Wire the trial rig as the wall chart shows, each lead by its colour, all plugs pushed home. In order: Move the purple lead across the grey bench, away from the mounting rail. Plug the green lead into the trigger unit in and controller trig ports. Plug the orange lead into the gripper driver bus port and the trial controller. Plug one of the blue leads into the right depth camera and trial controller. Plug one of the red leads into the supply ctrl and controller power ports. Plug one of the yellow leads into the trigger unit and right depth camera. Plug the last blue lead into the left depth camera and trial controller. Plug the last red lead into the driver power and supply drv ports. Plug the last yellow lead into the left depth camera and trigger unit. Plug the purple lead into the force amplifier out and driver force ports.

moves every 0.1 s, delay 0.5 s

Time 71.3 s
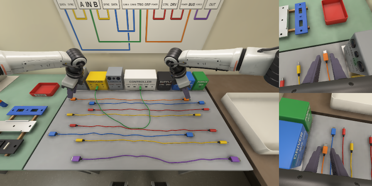C548 R569610351550587501502500400030e588530301 L402611350450586502503500600030e396527290 E500548

R502514500 L497515499
R500511500 L499512500
R500506500 L500506500
hold
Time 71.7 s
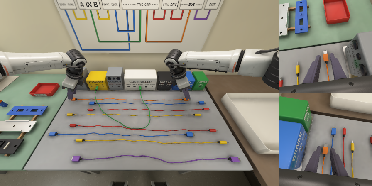C548 R570613351550587500500500400030e588531301 L401613350450587499499500600030e397529291 E500548

hold
R500500500501500500470 L500500500500500500470
hold
hold
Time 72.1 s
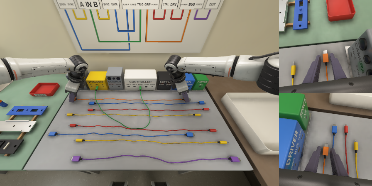C548 R571619351550587499498500400030e587535301 L399620350450587497495500600030e398532292 E500548

hold
hold
hold
hold
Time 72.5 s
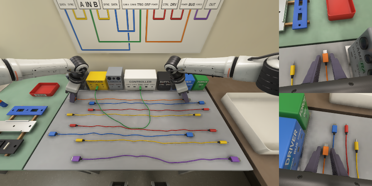C548 R571620351550587499498500400030e587535301 L400620350450587497495500600030e398533292 E500548

hold
R499492494500499500500 L501492494500501500500
R498482487500498500500 L502481487500502500500
R497471478500497500500 L502470478500503500500e482478485
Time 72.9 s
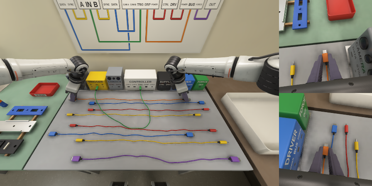C548 R571620351550587499498500400017e587535301 L400620350450587497495500600017e398533292 E500548

R497465471499497500500e518477491 L503464471500503499500
R496465465499497500500e518474489 L504464465499503500500
R496468460499497500500e518479488 L504468460499503500500
R496476455499496499500e517485488 L504475454499503500500
R496481452499496499500e513478488 L503480451498503500500
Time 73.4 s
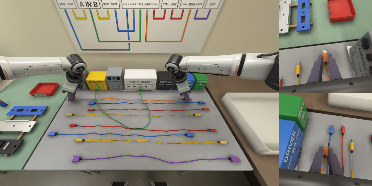C548 R571614347550587501500501400017e590532300 L400615346450587499498500600017e395530290 E500548

R497484450499497500500e510478488 L503484449498503501500
R497485449498497500500e510491490 L503485449499503501500
R496486449498497500500 L504485449499504500500
R497487453499496500500 L507487454499504500500
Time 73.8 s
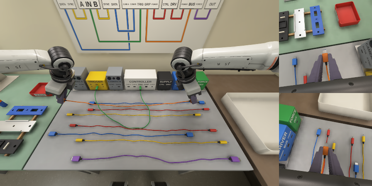C548 R569600331549587504506502400017e599522295 L402600330451587503503499600017e385520280 E500548

R498491475499492499500 L518491478499508500500
R500496501499487499500 L530495505498513501500
R501502516498484500500 L536500527498516501500
R501504521499483500500 L535504538499517500500
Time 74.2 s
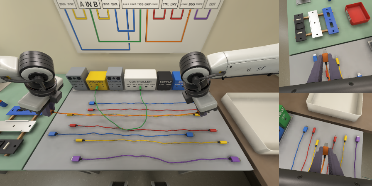C548 R567593309549587507513501401017e605515290 L404592308451587506509499600017e376518267 E500548

R501503522500482500500 L534504540501518499500
R501503523500482500500 L535504540501519499500
R501503523501482500500 L538504538501519499500e525495523
R501504522501482500500 L541504535501519499500
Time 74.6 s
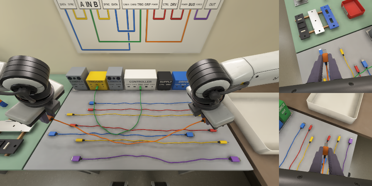C548 R567589302548587515528500404017e607513288 L414589303451587512525500597017e376517266 E500548

R501503522500482500500 L544503530501519499500
R501503523500482500500 L546503527500519499500
R501503523500482500500 L548503522500519499500
R501504522500482500500e513502488 L551503518501519499500
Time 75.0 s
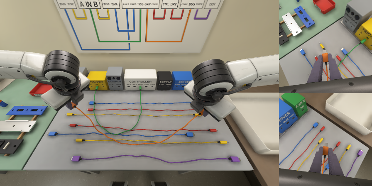C548 R567591312543587526553499415017e610514285 L429591320456587524550501587017e387515280 E500548

R502504522500482501500e513502486 L552503515501518499500
R502503522501482501500 L551503512500518500500
R501503522501482500500 L551504512500519500500
R501503522500482500500 L552503512501519499500
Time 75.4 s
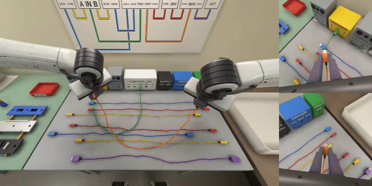C548 R568593323533587538576499435017e616517280 L451592334467587536575501566017e403514292 E500548

R501503522500482500500 L552503511501518499500
R501504522500482500500 L552503511500518499500
R501505522500482500500 L552503512500519499500
R501507522500482500500 L549505513501518499500
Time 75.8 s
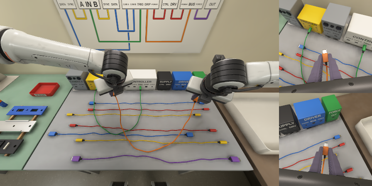C548 R568594332522587545590500456017e621518276 L471594339476587543589501546017e414515298 E500548

R501514522500486500500 L541515514501514499500
R501522523500491500500 L531525517500510499500
R500528523501495500500 L516531519500505499500
R500529521e490507515 L504531520
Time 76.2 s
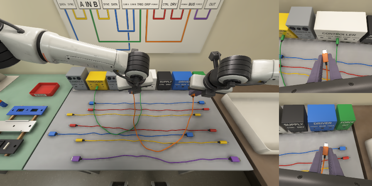C548 R568596343508587549599500485017e625521271 L497596345492587548599500516017e431518303 E500548

R499520519 L499522520
R499509518 L498511519501500500500
R500503510 L499503511
R500500503 L500501503
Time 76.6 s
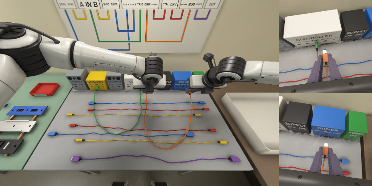C548 R569604352500587549600500500017e625523272 L511603351499587549600500501017e439523304 E500548

hold
hold
hold
R500500501
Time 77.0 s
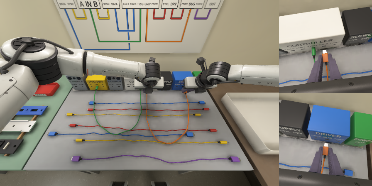C548 R569611360500587550600500501017e620526278 L511611360500587550600500500017e443530305 E500548

R500500503
R500500504
R500500504
R500500505
R500500505
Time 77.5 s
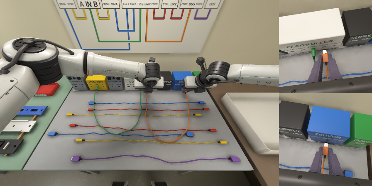C548 R569611360500587550600500501017e620526278 L511611360500587550600500501017e443530305 E500548

R500500505
R500499505
R500500505
R500500506
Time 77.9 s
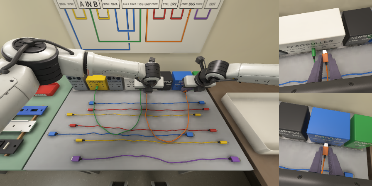C548 R569611362500587550600500501017e619526279 L511611360500587550600500501017e443530305 E500548

R500500507
R500500507
R500500508
R500500509
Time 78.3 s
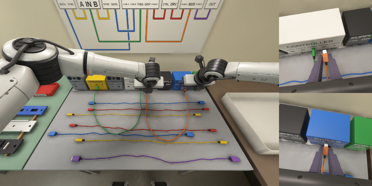C548 R569611364500587549600500501017e618526281 L511611360500587550600500501017e443530305 E500548

R500501510
R500501510
R500501511
R500501501500500500500
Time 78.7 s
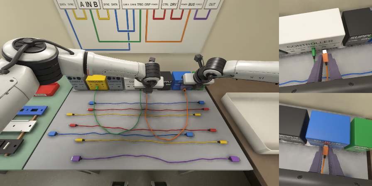C548 R569611366500587549600500501017e617526282 L511611360500587550600500501017e443530305 E500548

R500501501501500500500
hold
hold
hold
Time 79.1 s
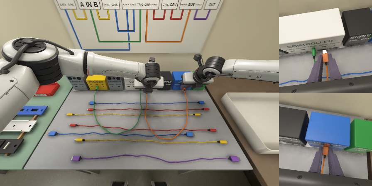C548 R569611367500588548600500501017e616526283 L511611360500586550600500501017e443530305 E500548

hold
R500500502501499501500
R500500501
R500500501501500500500
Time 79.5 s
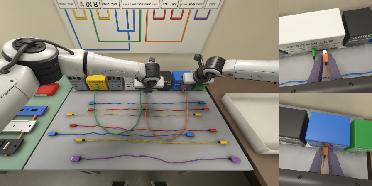C548 R569611366500587549600499500017e617526282 L511611360500587550600500501017e443530305 E500548

hold
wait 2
L500500502
L499501503
L500501504
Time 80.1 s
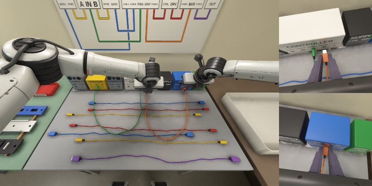C548 R569611366500587549600500501017e617526282 L511611360500587550600500501017e443530305 E500548

L500500505
L500500505
L500500505
L500500505
L500500505
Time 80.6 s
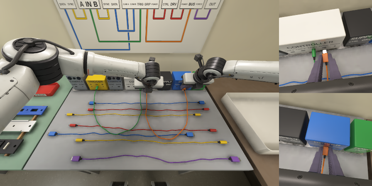C548 R569611366500587549600500501017e617526282 L511611361500587550600500501017e443530305 E500548

L500499506
L500499506
L500499507
L499499507
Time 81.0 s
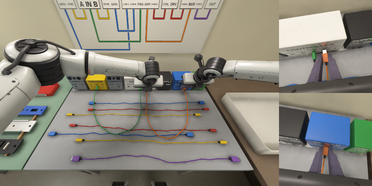C548 R569611366500587549600500501017e617526282 L511611363500587550600500501017e444530305 E500548

L499499508
L499499510
L499499511
L499499511
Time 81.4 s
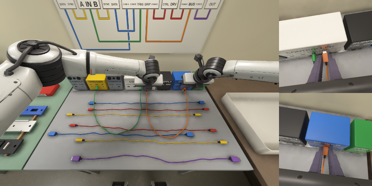C548 R569611366500587549600500501017e617526282 L511612365500587549600500501017e444531305 E500548

L499499512
L499499514
R500501501 L500500501501500500500
L500500501502500500500
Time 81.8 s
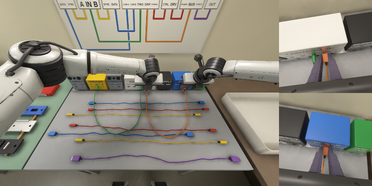C548 R569611366500587550600500501017e617526282 L511612366500587549600500500017e445531305 E500548

hold
hold
hold
hold
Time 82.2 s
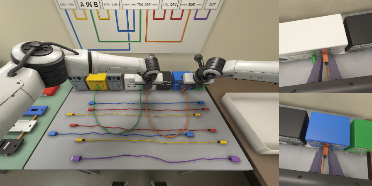C548 R569611367500587550600500501017e617526282 L511612367500588547600500500017e445531305 E500548

L500499501502500499500
hold
hold
R500501501500500500515 L500499500500500500515
R500501501500500500508 L500499500500500500508
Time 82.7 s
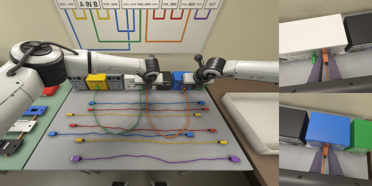C548 R569611366500587550600500501017e617526282 L511612366500587549600500500017e445531305 E500548

hold
hold
hold
hold
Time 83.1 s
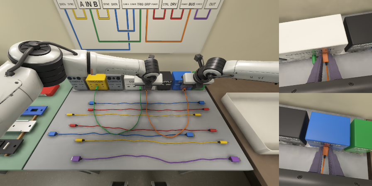C548 R569611366500587550600500501017e617526282 L511612366500587550600499500017e444531305 E500548

hold
hold
hold
hold
R500498499 L500499500
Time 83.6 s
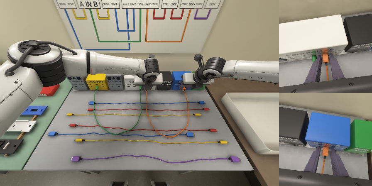C548 R569611366500587550600500501032e617526282 L511611366500587550600499500025e444531305 E500548

R500489497 L500491498
R501479495500501500505 L499480495
R504475490500504500500 L494472492500498500500
R507478487500508500500 L487472490500494500505
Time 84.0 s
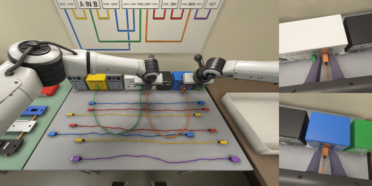C548 R569611366500587550600500501025e617526282 L511611366500587550600499500025e444531305 E500548

R508488489500513500500 L480481490500489500500
R508498492500517500500 L474491492500485501500
R508503493499518500500 L471497493499484501500
R509504493499519500500 L471499493499484500500
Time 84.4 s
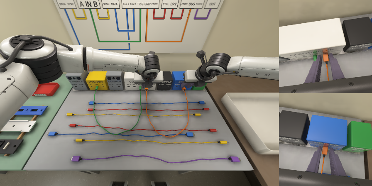C548 R569604364501587550600500498025e619523279 L510604364500587550600499501025e442526305 E500548

R509505492500519499500 L471499492500483500500
R508505492500518499500 L471499493500483501500
R508505493500518500500e491499509 L471499493500483501500
R508504493500519500500e489498510 L471499493500483500500
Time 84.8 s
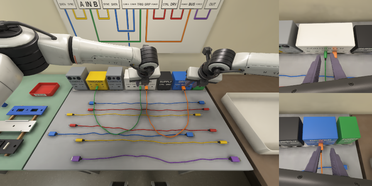C548 R573601360511587549598500478030e620522278 L501598360491586550598500519030e438522304 E500548

R508504493500519500500 L471499493499483500500
R508504493500518500500 L471499493499483500500
R508505493500518500500 L472498493500483501500
R508505493500518500500 L471500492500483501500
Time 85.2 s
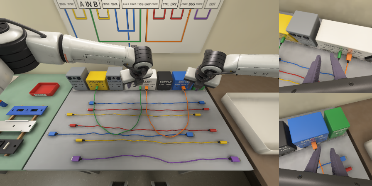C548 R577603356526587542586500449030e615522283 L486598357477586545589500546030e432521303 E500548

R508505493500518500500 L471502492500484500500
R508504492500518500500 L470503493500483500500
R508504492500519499500 L471504493499483500500
R508505493500519500500 L472505493499483501500
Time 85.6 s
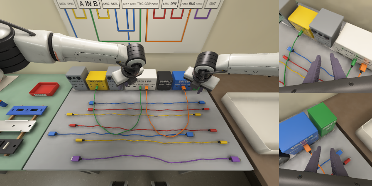C548 R580604354535587535570500429030e613522285 L475597354468587538576499565030e429520303 E500548

R508505493500518500500 L472506493500484501500
R509505493500518500500 L472507493500484500500
R508504493500518500500 L472509493500483500500
R507503493500516500500 L473511493500483500500
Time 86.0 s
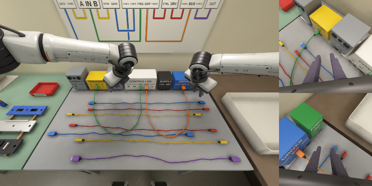C548 R584606350544587524547500412030e609524288 L462598350459587529557499582030e424520302 E500548

R506503495500512500500 L474512493500483500500
R504502497500508500500 L474513493500484500500
R502501498500505500500 L476513494500485500500
R501501499500503499500 L480511495500487501500
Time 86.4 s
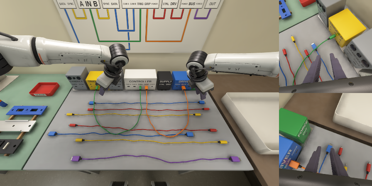C548 R588609347549587510520500402030e606526291 L450600347453587518535500594030e418522301 E500548

R501501500500502499500 L486507497500490501500
R501501500500502500500 L491505498500494500500
hold
hold
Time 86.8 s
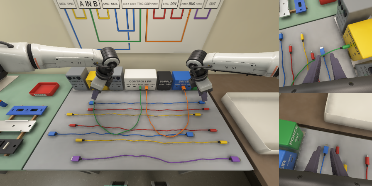C548 R590610345550587502504500400030e605528292 L438606344450587505510500599030e413526299 E500548

L500500500500500500500
hold
R500501499 L500501500
R502506499500501500500 L498507500
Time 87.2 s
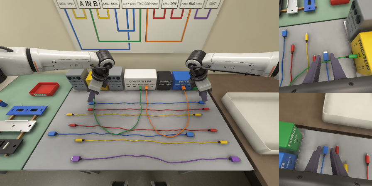C548 R590610345550587500500500400030e604528292 L432609342450586499497500600030e411528299 E500548

R505512499500503500500 L496513500499501500500
R505517499500503500500 L495518499
R503518499500502500500 L496520499500501499500
R501515500 L497517500
R500511500 L499512500
R500506500 L500506500
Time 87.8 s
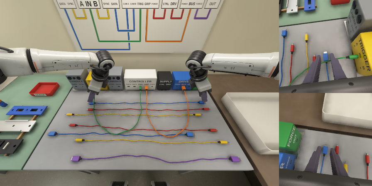C548 R590611345550587500500500400030e605529292 L432610343450586499497500600030e411529299 E500548

hold
hold
R500500500500500500470 L500500500500500500470
hold
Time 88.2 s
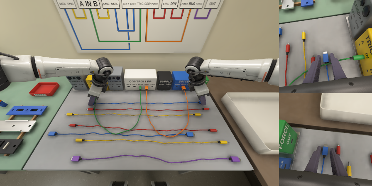C548 R592619344550587498496500400030e604533293 L430619342450587499498500600030e410533298 E500548

hold
hold
hold
hold
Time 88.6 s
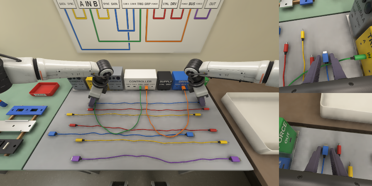C548 R592620344550587498496500400030e604533293 L430620342450587499498500600030e410534298 E500548

R499491495500499500500 L501491494500501500500
R498481488500498500500e509485493 L502480487500502500500e491484496
R497470480500498500500 L504468479500503500500
R496465474499497500500 L504462472499504500500
R496465468499496500500 L504463465499504500500
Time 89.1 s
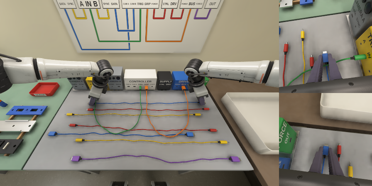C548 R592620344550587498496500400017e604533293 L430620342450587499498500600017e410534298 E500548

R496467463499496500500 L504467459499504501500
R496473457499497500500 L505474454499504501500e490475489
R496479453499497500500 L505480450499503501500e493475490
R496483452499497499500 L504483448499503500500e494476489
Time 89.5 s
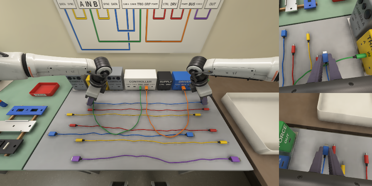C548 R591610338550587500500500400017e610526288 L432610335451587501502500600017e404526295 E500548

R495485452499496499500 L504484450499504500500e497476490
R494485452499496500500e509486484 L509486460498506500500e505481496
R492486457499496500500e505483488 L514489474498509501500
R485491485499492500500 L516496496499513501500
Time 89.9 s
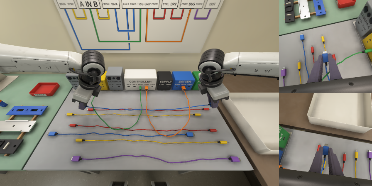C548 R589598324549587503505501400017e617521281 L434597320451587505509499600017e400518291 E500548

R478497514498486500500 L516501516499516500500
R476501531499483500500 L515504525499518499500
R478503536500483500500 L514505526500519499500
R480503536500482500500 L514504525501519500500
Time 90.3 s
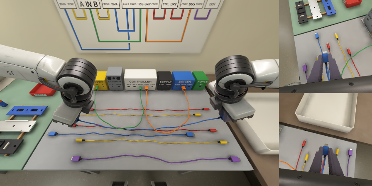C548 R587590300549587507513501401017e623516272 L437590298451587510518500598017e400507288 E500548

R479503535501482501500 L514503526501519500500
R476504534501482501500e486497512 L514504526500519499500
R474504532501482500500 L514504525500519499500
R472503530501482500500 L513504525501518500500
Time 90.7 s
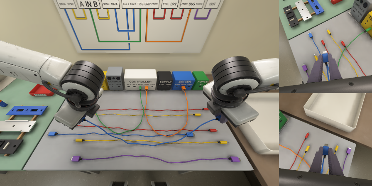C548 R579589304548586515530500405017e618514277 L443590303454587518539501592017e403508290 E500548

R470503528500482501500 L514503525501518500500
R467503525500482501500 L514503525500519499500
R465504521500482501500 L513503525500519499500
R463504518501482500500e483506513 L513504526500519500500
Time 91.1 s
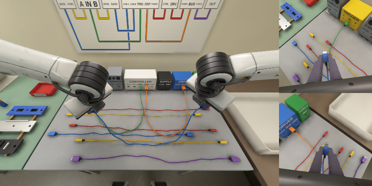C548 R569591320542587527554499416017e611513284 L449592314461587531564501577017e404509291 E500548

R462503516501482500500 L514504526500519500500
R461504514500482501500 L514504525501518499500
R461504512500482501500 L514503525501518499500
R461503512501483501500 L513504525500519500500
